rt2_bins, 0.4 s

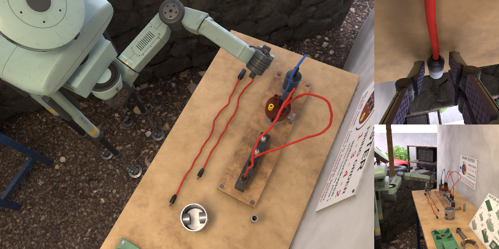R 657 464 26, -13 67 -73, -98 -1 17, 32. Camera 860 -307 1145, -28 28 -92, 87 48 -11

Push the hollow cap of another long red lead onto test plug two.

0 128 128 128 128 128 128 232
